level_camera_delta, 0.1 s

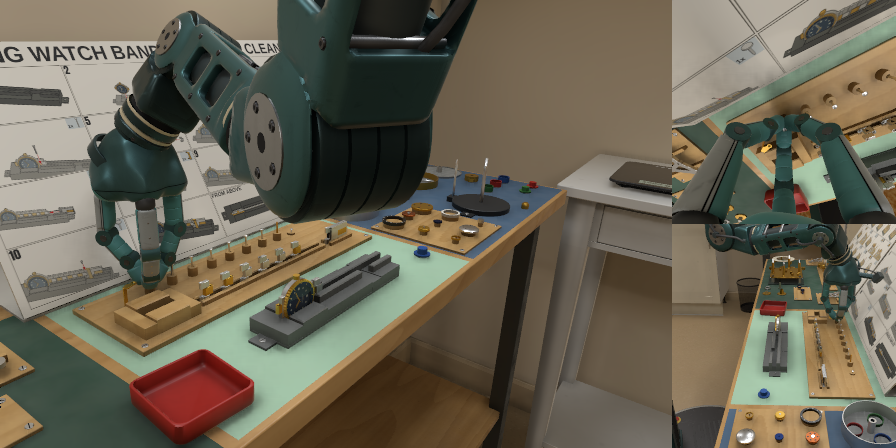R -200 264 540, 0 100 0, 100 0 -8, 0, tips 0 -7 153, 7 4 153, -8 5 153. Base. Camera 295, 1 35 94, 100 -3 0

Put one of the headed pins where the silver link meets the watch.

R500500500t500502498i497498498m503498498 B500500500
